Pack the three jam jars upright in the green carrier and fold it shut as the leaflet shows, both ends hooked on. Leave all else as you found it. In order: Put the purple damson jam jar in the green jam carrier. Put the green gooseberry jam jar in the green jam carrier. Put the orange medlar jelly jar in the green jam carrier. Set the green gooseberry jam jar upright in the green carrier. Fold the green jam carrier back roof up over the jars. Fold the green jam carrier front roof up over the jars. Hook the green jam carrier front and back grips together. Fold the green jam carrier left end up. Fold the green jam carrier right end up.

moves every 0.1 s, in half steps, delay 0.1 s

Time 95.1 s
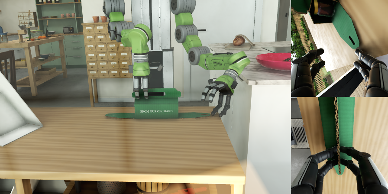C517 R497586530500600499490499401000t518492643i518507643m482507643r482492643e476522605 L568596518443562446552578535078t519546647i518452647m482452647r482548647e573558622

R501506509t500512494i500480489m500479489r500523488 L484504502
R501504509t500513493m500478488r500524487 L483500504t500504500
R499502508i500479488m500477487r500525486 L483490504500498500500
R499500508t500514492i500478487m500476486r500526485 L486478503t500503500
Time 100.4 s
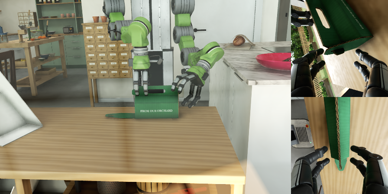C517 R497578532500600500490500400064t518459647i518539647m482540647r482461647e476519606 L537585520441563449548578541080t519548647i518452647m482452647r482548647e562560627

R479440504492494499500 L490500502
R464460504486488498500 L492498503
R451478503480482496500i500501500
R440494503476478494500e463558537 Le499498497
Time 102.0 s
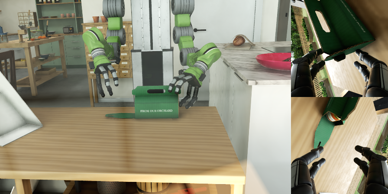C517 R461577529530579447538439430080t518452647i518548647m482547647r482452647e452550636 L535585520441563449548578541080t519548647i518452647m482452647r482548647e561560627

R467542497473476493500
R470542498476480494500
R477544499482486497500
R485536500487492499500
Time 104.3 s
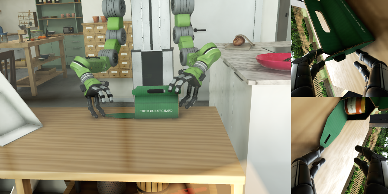C517 R455596528546563437546423457077t518454646i518548647m482547647r482452647e448559641 L535585520441563449548578541080t519548647i518452647m482452647r482548647e561560627

R515498500
R513490501t501498500
R513480501 Lt500499500
R513458501
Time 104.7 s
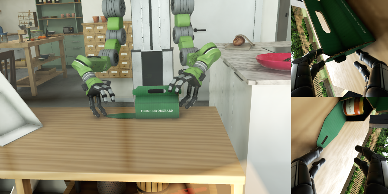C517 R457594527546563438547423457082t518449646i518548647m482547647r482452647e449559641 L535585520441563449548578541081t519549647i518452647m482452647r482548647e561560627

R515440500502502496500t501504501
R524432499503502493500
R534428497504500491500t502507501
R543432496506500492500 Lt500498500
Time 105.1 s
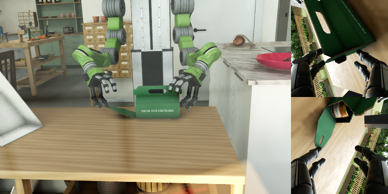C517 R460582527547563438545423455084t518448647i518548647m482547647r482452647e449556640 L535585520441563450548578540081t518549646i518452647m482452647r482548647e561560627

R552440494506500492500t502507500
R561450493503500493500t501505500 Lt500497500
R568456493501500492500t501503500 Lt501497500
R570466494
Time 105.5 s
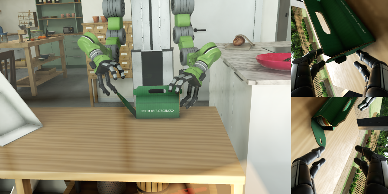C517 R471569526549564441543423453076t519456646i518548647m482547647r482452647e451552636 L535585520441563450548578540081t518549646i518452647m482452647r482548647e561560627

R565476495t500499500
R552484495t500497500 Lt501497501
R538488498t499497500
R527494503t499497500
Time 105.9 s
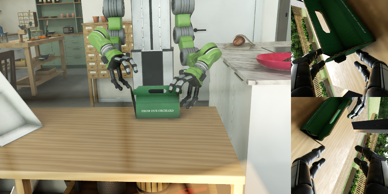C517 R483565524550563441541422452077t519455646i518548647m482547647r482452647e455550635 L535586520441563450548578541080t519548647i518452647m482452647r482548647e561560627

R521496502
R517498501 Lt500498500
R517498501t500499500
R513498501
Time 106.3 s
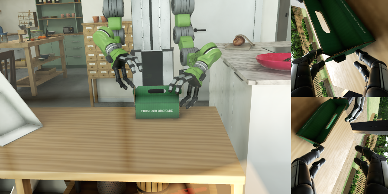C517 R488564524551563441541422453079t518453647i518548647m482547647r482452647e457550635 L535586520441563450548578541080t519548647i518452647m482452647r482548647e561560627

R508498501
R506496502
R504490502 L499498502t500498500
R497482503 L506496500t500497499
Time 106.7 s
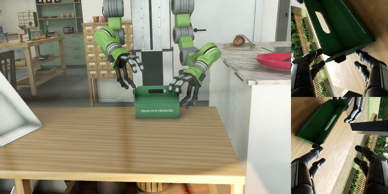C517 R489564524550563441541422453081t518450646i518548647m482547647r482452647e457550634 L535585520441563450548578540080t518548647i518452647m482452647r482548647e561560627

R486478503t501503500 L515494500
R474484504 L522492498t500499500
R472490506t500501500 L522492498t500502500
R483496504 L513494501
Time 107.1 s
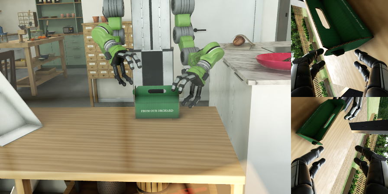C517 R486560524551563441541422453079t519452646i518548647m482547647r482452647e456549634 L538585520441563449548578541077t518545646i518452647m482452647r482548647e562559627

Rt500499500 Lt500502500e501506492
hold
hold
R492492508 L507492505
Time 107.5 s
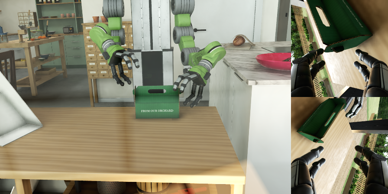C517 R484560524551562441541422453080t519452646i518548647m482547647r482452647e456549634 L540584520441563449548578541080t518548646i518452647m482452647r482548647e563559626

R483486515 L514480508
R471482527 L524464510
R460480538 L531450513
R448484552502502501500 L537432515
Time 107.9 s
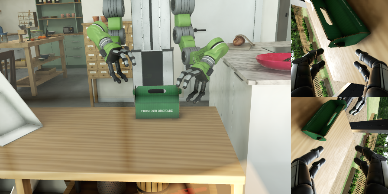C517 R480557528551562440541422453080t519452646i518548647m482547647r482452647e455549636 L544579521441562449548578541080t518548646i518452647m482452647r482548647e563559626

R442486561 L540418514500502500500
R447492560 L540410514
R454498553 L538410514
R467500538 L533420509
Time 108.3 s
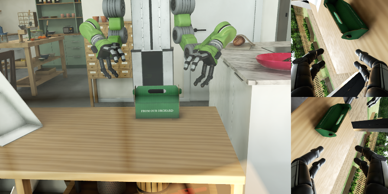C517 R469555540550563440541422452080t519452646i518548647m482547647r482452647e452550644 L552562524441562449548578540080t518548646i518452647m482452647r482548647e567554624

R478500526 L527434507
R490500513 L517454505
L511470505500502500500
L505482504
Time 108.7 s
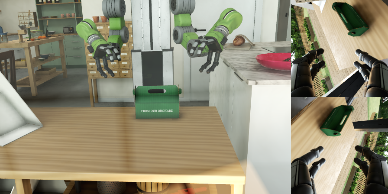C517 R465555544550563440541422452080t519452646i518548647m482547647r482452647e451551648 L557550525440563450548578540080t518548646i518452647m482452647r482548647e571548621

hold
hold
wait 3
R497500501
hold
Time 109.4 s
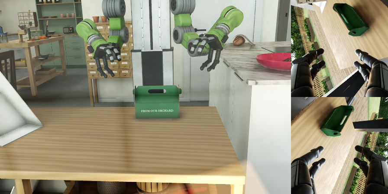C517 R465556544550563441541422452080t519452646i518548647m482547647r482452647e451551648 L558548525440563450548578540080t518548646i518452647m482452647r482548647e571547620

hold
R498498504
hold
Le503504493
Le504506491
hold
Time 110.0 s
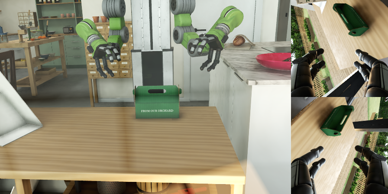C517 R464556544550563441541422452080t519452646i518548647m482547647r482452647e451551648 L558548526440563450548578540080t518548646i518452647m482452647r482548647e571547620

hold
L499498502500500500500
hold
hold
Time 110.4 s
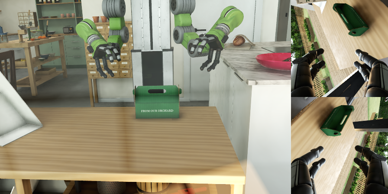C517 R464556544550563441541422452080t519452646i518548647m482547647r482452647e451551648 L558548525440563450548578540080t518548646i518452647m482452647r482548647e572547619

hold
hold
hold
hold
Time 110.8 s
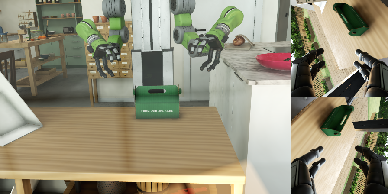C517 R464556544550563441541422452080t519452646i518548647m482547647r482452647e451551648 L558548525440563450548578540080t518548646i518452647m482452647r482548647e572547619

done
